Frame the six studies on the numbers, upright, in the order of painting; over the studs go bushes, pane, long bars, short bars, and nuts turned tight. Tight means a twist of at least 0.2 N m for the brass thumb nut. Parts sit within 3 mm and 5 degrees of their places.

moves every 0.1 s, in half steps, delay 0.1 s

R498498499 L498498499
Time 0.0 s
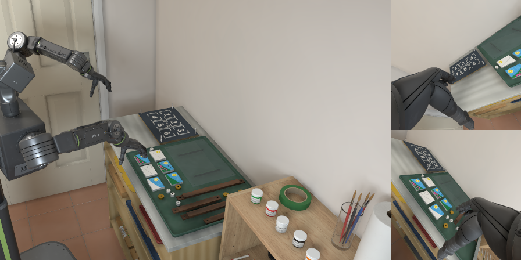C531 R450729574500600500575500566081t513490603i518589604m503590605r489590602l476588586e394670495 L399710677500600500425500434081t513510603i518411604m503410605r489410602l476412586e310660687

R498494499 L497494501
R497482501e502484501 L497482501e500484500
R496464500e502466501 L496466500e500466500
R496444500e500448500 L496446499e500450500
R496430499e498444499 L496432499e500442500
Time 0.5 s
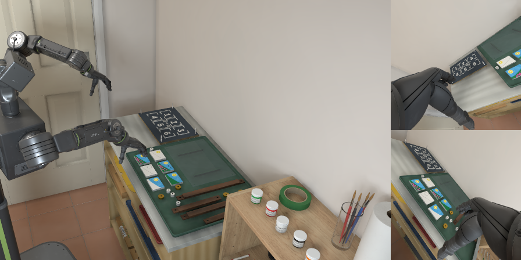C531 R450727574500600500575500566081t513490603i518589604m503590605r489590602l476588586e394668495 L399708677500600500425500434081t513510603i518411604m503410605r489410602l476412586e310659687

R496432499e500442500 L496432499e500442500
R498436499e500442500 L497436501e500442500
R497442501e502442501 L497440501e500442500
R497442501e502442501 L497442501e500442500
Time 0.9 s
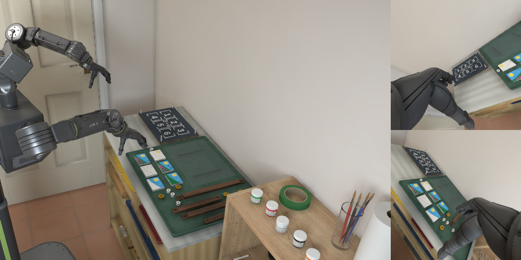C531 R450716574500600500575500566081t513490603i518589604m503590605r489590602l476588586e394657495 L399696677500600500425500434081t513510603i518411604m503410605r489410602l476412586e310647687

R497442501e502442501 L496442499e500442500
R496446499e502442501 L496448499e502444501
R496458499e504446501 L496460499e503450503
hold
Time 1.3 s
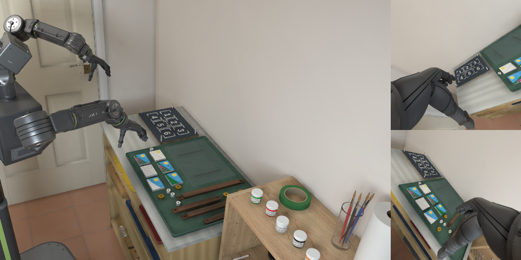C531 R450708574500600500575500566081t513490603i518589604m503590605r489590602l476588586e394650495 L399689677500600500425500434081t513510603i518411604m503410605r489410602l476412586e309640687

L497490501
L497496501
hold
hold
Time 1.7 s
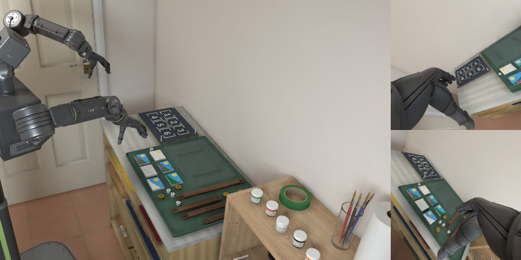C531 R450705574500600500575500566081t513490603i518589604m503590605r489590602l476588586e394646495 L399686677500600500425500434081t513510603i518411604m503410605r489410602l476412586e310636687

hold
hold
B503501495
B509502484
B518503468
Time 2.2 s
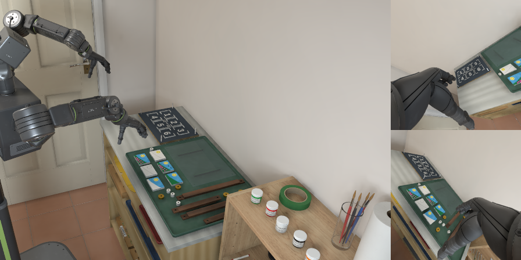C531 R450705573500600500576500565081t513490603i518589604m503590605r489590602l476588586e394646495 L400686676500600500424500435081t513510603i518411604m503410605r489410602l476412586e312636689

B526504454
B533504441
B539505432
B542505426
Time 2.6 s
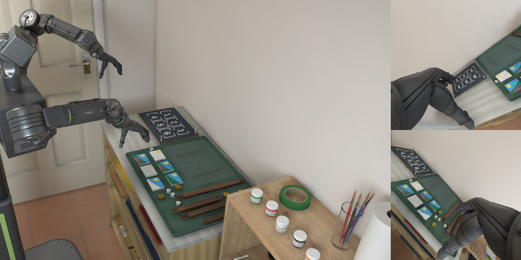C531 R454705565500600500583500556081t513490603i518589604m503590605r489590602l476588586e390646495 L416686674500600500417500444081t513510603i518411604m503410605r489410602l476412586e329636696

B543505424
B542505424
B540505428
B536505436
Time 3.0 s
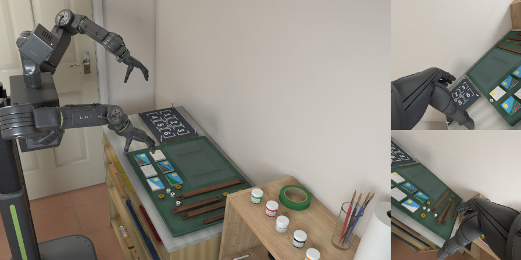C531 R461705548500600500594500535081t513490603i518589604m503590605r489590602l476588586e380646495 L450686663500600500406500465081t513510603i518411604m503410605r489410602l476412586e375636705

B530504447
B523504460
B514502475
B506501489
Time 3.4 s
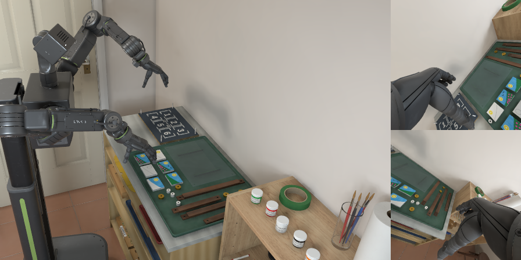C531 R463705537500600500598500521081t513490603i518589604m503590605r489590602l476588586e375646496 L468686652500600500402500479081t513510603i518411604m503410605r489410602l476412586e396636705

hold
hold
hold
hold
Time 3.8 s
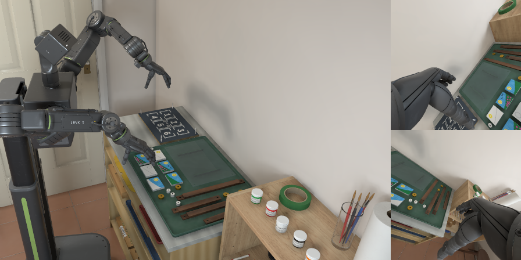C531 R462705536500600500598500520081t513490603i518589604m503590605r489590602l476588586e375646496 L468685651500600500402500480081t513510603i518411604m503410605r489410602l476412586e396636705

hold
hold
hold
hold
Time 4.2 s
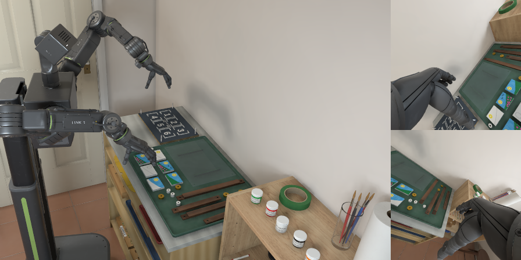C531 R463705537500600500598500520081t513490603i518589604m503590605r489590602l476588586e375646496 L469686651500600500402500480081t513510603i518411604m503410605r489410602l476412586e397636705

hold
Li501500500r500509501l500502501
L499500502m501500500r500536496l502520506
Li502500500m502500500r502554473l505545497
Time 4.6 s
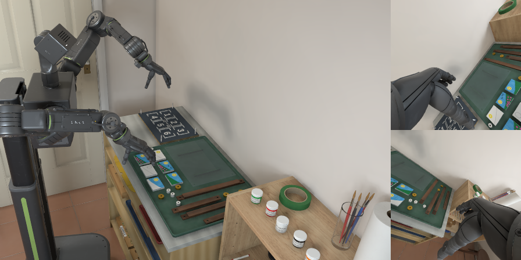C531 R463705537500600500598500520081t513490603i518589604m503590605r489590602l476588586e375646496 L469686651500600500402500480081t513510603i518411604m503410605r489416603l476414587e397636705

Lr502544457l506552473
Lr502521462l504533460
hold
Ll500500488
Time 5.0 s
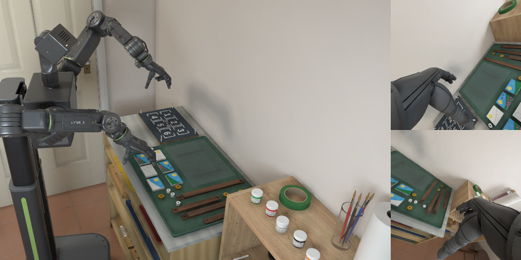C531 R463705537500600500598500520081t513490603i518589604m503590605r489590602l476588586e375646496 L469686651500600500402500480081t513510603i520411604m505410605r491467561l482468558e397636705

Li500501500r500499495l500499496
R504500501501500498500 L498504499t500494501i500509501m500506500
R511500500501502492500 L495512496500498500500t500489501i500513501m500512500
R537502497503504480500 L492538486500496500500t500492501i500507501m500512500
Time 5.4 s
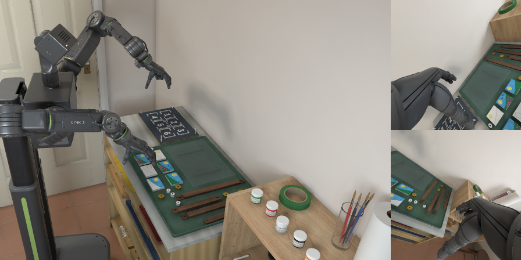C531 R463705537500600500598500520081t513490603i518589604m503590605r489590602l476588586e376646496 L469686651500600500402500480079t513507604i520417605m505414605r491466556l482467551e397636705

R572506491506508462500 L487572473500492500500t500495500i500505500m500505500
R599510489507510447500e550532476 L483608461500490500500t500499500i501500500e543506467
R614512488510512440500e562584449 L481636450500486500500t500486501i500507500m500505500r500500499l500500499e557510451
R602510492508510445500 L479650443500484500500t500497500i500501500m500502500r500500501e571516437
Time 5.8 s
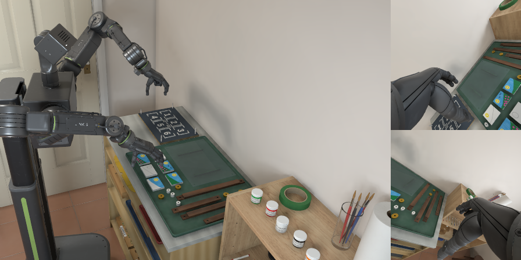C531 R475706535519598502597480515081t513490603i518589604m503590605r489590602l476588586e382649493 L468698647500600500403500475065t513500604i520423606m505422605r491466555l482467550e402637700

R575506494508508458500 L474656439500484500500t500486500i499506500m500507499r500500499e584528425
R543502499504504474500 L472656438500484500500t500504499i500498500m500499500r500500501e592540417
R518498503501502485500 L471656442498484499500e594554412
L472658444498484499500e594570405
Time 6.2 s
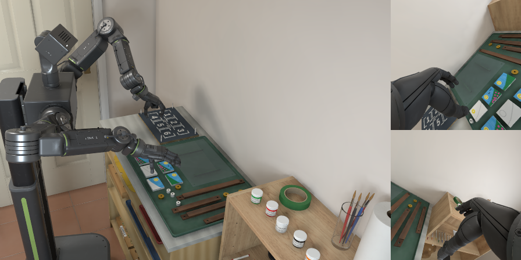C531 R488708534540592505591460511081t513490603i518589604m503590605r489590602l476588586e388662487 L465722637499600501406500467053t513492605i520427606m505426605r492466555l482467550e416642688

L475658443498484499500t500503500m500499500e591586402
R499498502 L477654444498484499500e583598401
L478646446498484499500e572608412
L480626456e558614443
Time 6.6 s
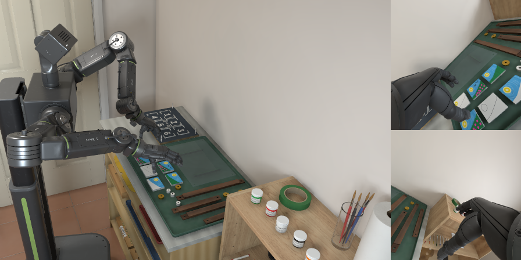C531 R488707535542591505590458511081t513490603i518589604m503590605r489590602l476588586e388663487 L461747628499600500409500459060t513497604i520425606m505424605r492466556l482467550e430656673

L484600470499492497500e544610474
L489568485e528586494
hold
hold
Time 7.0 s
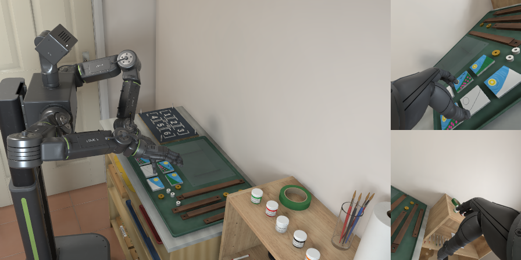C531 R488707534542591505590458511081t513490603i518589604m503590605r489590602l476588586e388663487 L459763623500600500411500454060t513497605i520425606m505424605r492466556l482467550e436671670

L498504499500500500500
hold
hold
hold
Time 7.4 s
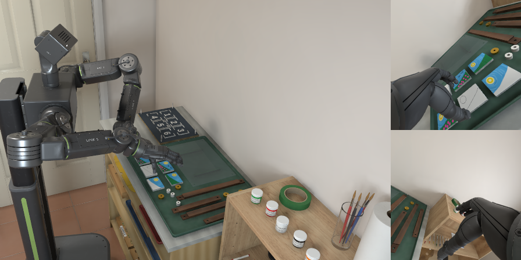C531 R488707534542591505590458511081t513490603i518589604m503590605r489590602l476588586e388663487 L459764623500600500411500454060t513497605i520425606m505424605r492466556l482467550e436672670

hold
R495498502 L497498503
R494496504 L496496505
hold
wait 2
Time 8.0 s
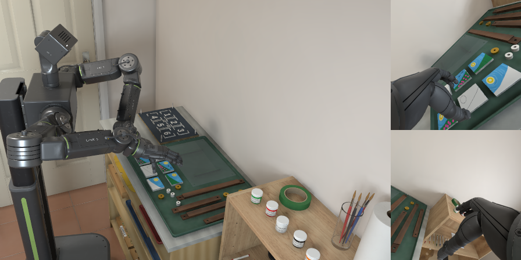C531 R488707535542591505590458511081t513490603i518589604m503590605r489590602l476588586e388663487 L459764623500600500411500454060t513497605i520425606m505424605r492466556l482467550e436672670

hold
L508506507
L517516513
L517530513
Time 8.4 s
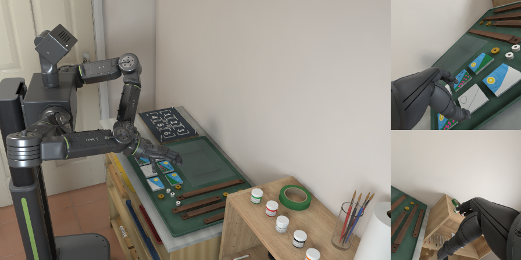C531 R488707535542591505590458511081t513490603i518589604m503590605r489590602l476588586e388663487 L460765624500600500411500454060t513497605i520425606m505424605r492466556l482467550e436672671

L509542510
L502552505e509552504
L499558504e509566504
L497560501e508566507
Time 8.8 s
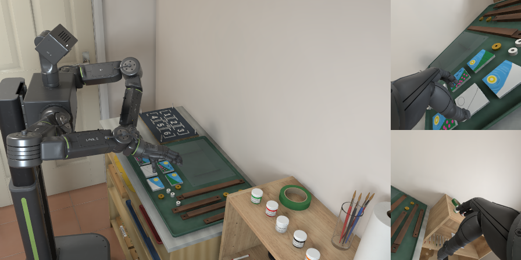C531 R488707535542591505590458511081t513490603i518589604m503590605r489590602l476588586e388663487 L462772625500600500411500454060t513497605i520425606m505424605r492466556l482467550e437679671

L497556501e506558502
L497546501e503544497
L497534501e502526494
L497520501
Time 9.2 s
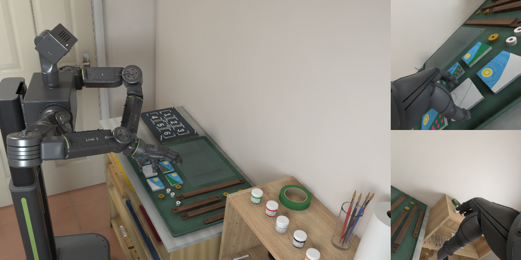C531 R488707535542591505590458511081t513490603i518589604m503590605r489590602l476588586e388663487 L462780625500600500411500454060t513497605i520425606m505424605r492466556l482467550e438686671

L497510501
hold
hold
hold
Lt500497500i500501500m500503500
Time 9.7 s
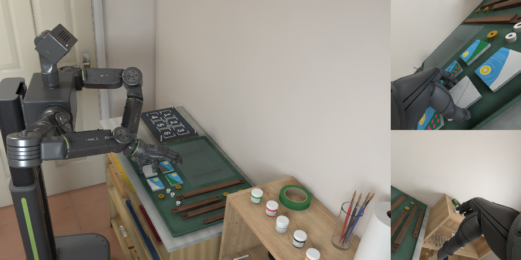C531 R488707535542591505590458511081t513490603i518589604m503590605r489590602l476588586e388663487 L462782625500600500411500454060t513497605i520425606m505424605r492466556l482467550e438688670

Lt500495500i500504500m500505500
Lm500505500
Lt500496500i500503500m500505500
Lt500501500i500504500m500499500
Lt500498500i500499500m500501500
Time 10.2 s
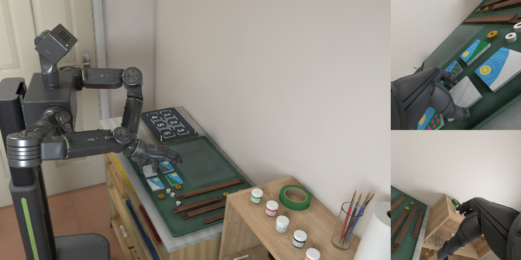C531 R488707535542591505590458511081t513490603i518589604m503590605r489590602l476588586e388663487 L462782625500600500411500454054t513495605i520428606m505428605r492466556l482467550e438688670

Lt500493500i500501500m500503500r500500498
Lt501487499i500503500m500506499l501500498
L497498501t500487499i499505500m500506499r500500497
L497492501i499507500m500508499
L497482503r500500498l500500498
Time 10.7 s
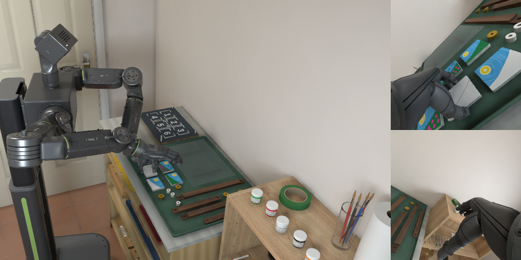C531 R488707535542591505590458511081t513490603i518589604m503590605r489590602l476588586e388663487 L462782625500600500411500454052t513492604i520428606m505428605r492466553l482467548e438688670

L498460506r500500498
L499442515t500487500r500500498l500500498
L503444542e489450545
L505458577t501487499r500500498l501499498e482452568
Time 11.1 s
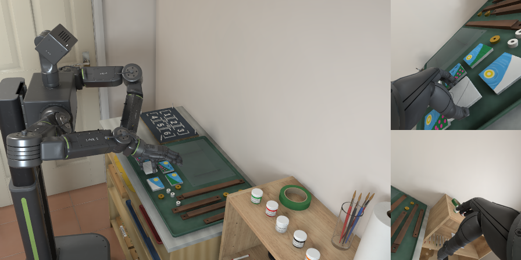C531 R488707535542591505590458511081t513490603i518589604m503590605r489590602l476588586e388663487 L462775627500600500411500454052t513493605i520429606m505429605r492466551l482467546e437682674

L509462617499500497500e470448596
L511456645e453442621
L512450663r500499498l500500498e434448644
L512452670499500497500e413478666
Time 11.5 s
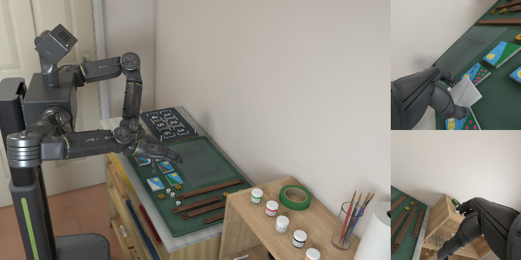C531 R488707535542591505590458511081t513490603i518589604m503590605r489590602l476588586e388663487 L464769643501600500411501454051t513493605i520429606m505429605r492466550l482466544e433676686

L511466671e391522677
L513482672e372556676
L512494674e361578656
L514500677501498496500t500487499r500499499l500499500e352584634
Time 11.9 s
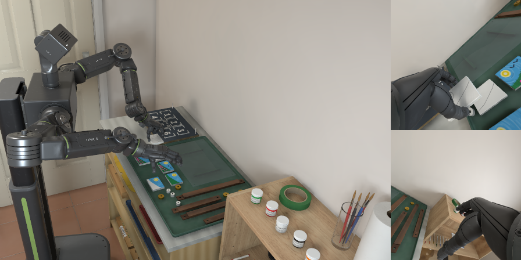C531 R488707535542591505590458511081t513490603i518589604m503590605r489590602l476588586e388663487 L466764673502600498411501455051t513493605i520429606m505429605r492466548l482466543e412679719

L513500678e363564601
L511500678500498496500e375548574
L511498678500500496500e389530554
L512500676e408518538
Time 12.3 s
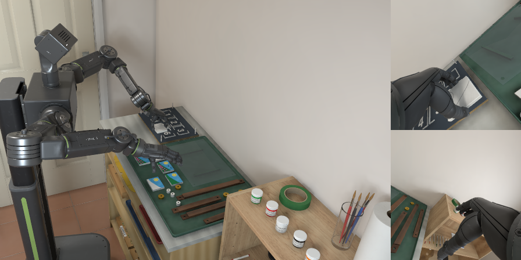C531 R488707535542591505590458511081t513490603i518589604m503590605r489590602l476588586e388663487 L468764701503600498411502454051t513493605i520429606m505429605r492465547l482465543e392688733

L512498676501500496500e428508526
L512498674501500496500e449502517
L512498674e463504512
L513500672500500496500e479508505
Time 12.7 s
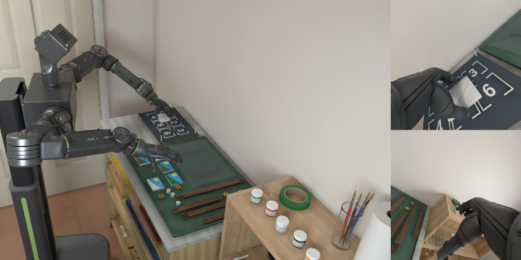C531 R488707535542591505590458511081t513490603i518589604m503590605r489590602l476588586e388663487 L470764725504600498411503455051t513493605i520429606m505429605r492465547l482465543e383689736

L513504668500498496500e496512500
L512512659
L510534630501498496500
L508554595
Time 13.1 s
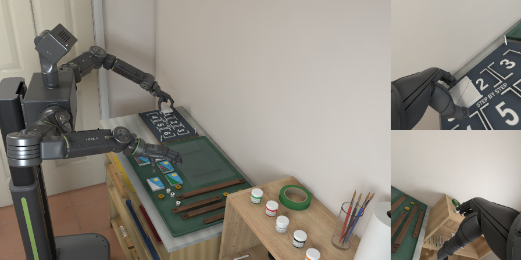C531 R488707535542591505590458511081t513490603i518589604m503590605r489590602l476588586e388663487 L472766754506600497411504454051t513493605i520429606m505429605r492465547l482465543e382691736

L506560556
L503550525
L502532507
hold
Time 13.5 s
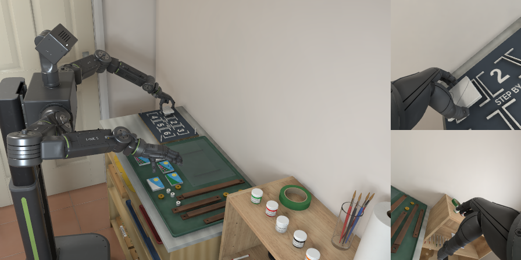C531 R488707535542591505590458511081t513490603i518589604m503590605r489590602l476588586e388663487 L473775761506600498411505454051t513493605i520429606m505429605r492465547l482465543e387695735

hold
hold
hold
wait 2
L498498495
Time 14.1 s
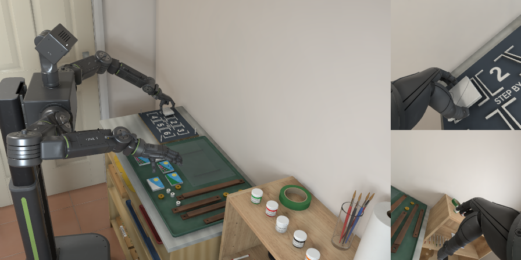C531 R488707535542591505590458511081t513490603i518589604m503590605r489590602l476588586e388663487 L473776761507600498411505454051t513493605i520429606m505429605r492465547l482465543e387696734

hold
L498498495
hold
L499498497
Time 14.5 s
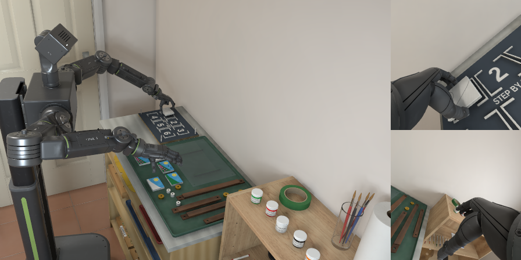C531 R488707535542591505590458511081t513490603i518589604m503590605r489590602l476588586e388663487 L473776760507600498411505454051t513493605i520429606m505429605r492465547l482465543e387696734

hold
hold
L503504499500502500500t500487499i501505500r499499500
L506508496499502502500
L506512496
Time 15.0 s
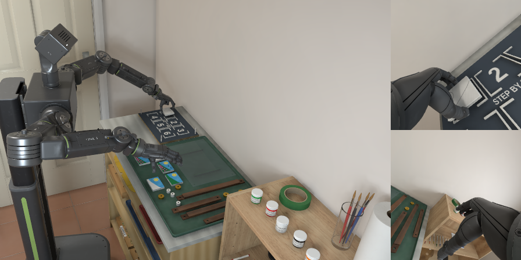C531 R488707535542591505590458511081t513490603i518589604m503590605r489590602l476588586e388663487 L474776760506600498411505454051t513493605i520429606m505429605r491464547l482465543e387696734

L503512497
L499508502499500502500
L496506505
L495504502506500502500
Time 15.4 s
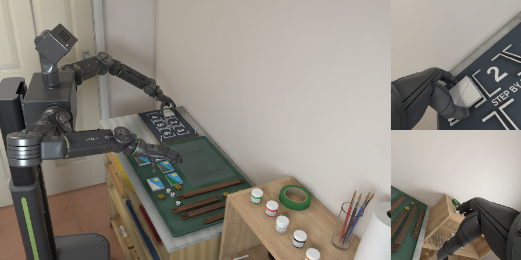C531 R488707535542591505590458511081t513490603i518589604m503590605r489590602l476588586e388663487 L475778760505600497411503455051t513493605i521429606m506429605r491464547l482465543e389697733

L496502500512500502500
L495502496
hold
L497502497500500506500
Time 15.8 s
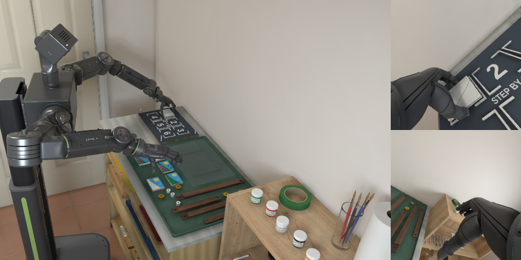C531 R488707535542591505590458511081t513490603i518589604m503590605r489590602l476588586e388663487 L474779760504600502411504455051t513493605i521429606m506429605r491464547l482465543e390697733

L499502497496500511500
L501502498495500513500
hold
hold
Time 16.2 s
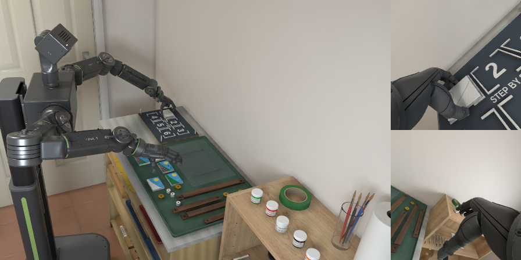C531 R488707535542591505590458511081t513490603i518589604m503590605r489590602l476588586e388663487 L474779760498600500411498455051t513493605i521429606m506429605r491464547l482465543e392697732

hold
hold
hold
Lt500494500i499503500m500504500
Lt499500500i500501500m500501500
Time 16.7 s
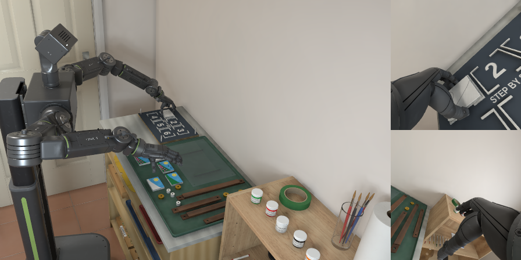C531 R488707535542591505590458511081t513490603i518589604m503590605r489590602l476588586e388663487 L474779760498600500411498455052t513493605i521428606m506428606r491464547l482465543e392697732

Lt500501500i500499500m500499500
Lt500501500i500498500m500498500
Lt500502500i500497500m500498500
Lt500503500i500497500m500497500
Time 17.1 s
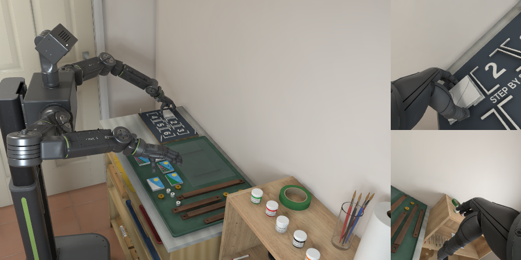C531 R488707535542591505590458511081t513490603i518589604m503590605r489590602l476588586e388663487 L474779760498600500411498455056t513495605i520426606m506426606r491464547l482465543e392697732

Lt500502500i500499500m500498500
Lr500500501l500501503
L498494499r500502505
L498484499r500501504l501502505
L498460489i499499500l500501503
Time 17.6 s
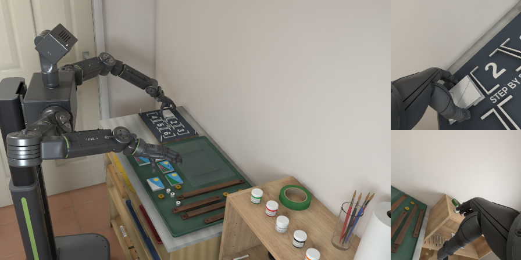C531 R488707535542591505590458511081t513490603i518589604m503590605r489590602l476588586e388663487 L474779760498600500411498455059t513497605i520425606m506425606r491465550l482466545e392697732

L496430471r501502503l500500502
L494416438r501502503l500500501
L491422396r500501503l501500501
L489444356l501501502
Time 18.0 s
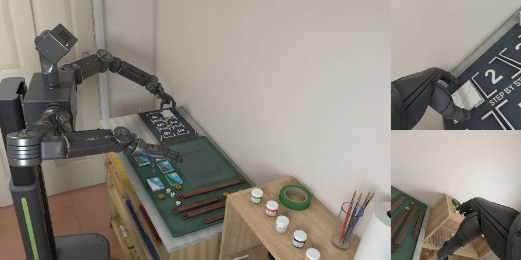C531 R488707535542591505590458511081t513490603i518589604m503590605r489590602l476588586e388663487 L474769755498600500411498455060t513497605i520424606m506425606r492467554l482467548e386691735

L490468331499500497500l500500501
L490484320l500500501
L489494316e527502491
L488498313e548500482
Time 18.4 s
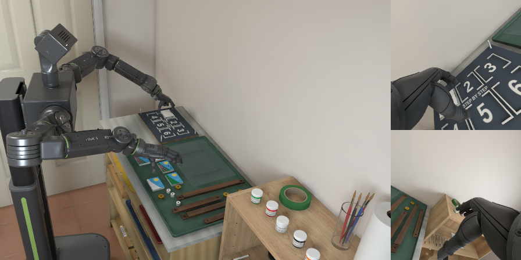C531 R488707535542591505590458511081t513490603i518589604m503590605r489590602l476588586e388663487 L473764730499600500411499455060t513497605i520424606m506425606r491467555l482467550e385690735

L486500313e566500474
L486500313e578502464
L486500313e590506455
L487500315501500498500e601508442
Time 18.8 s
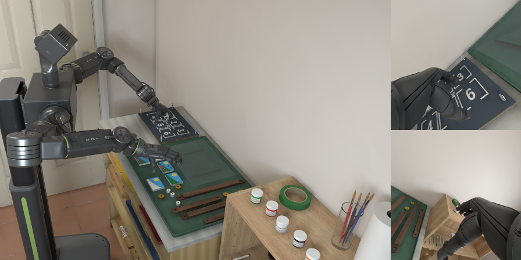C531 R488707535542591505590458511081t513490603i518589604m503590605r489590602l476588586e388663487 L471764704499600500411499455060t513497605i520424606m506425606r491467555l482467550e393690732

L487500315e609512428
L487508322e615504413
L487528334e617496397
L488544369e599498399
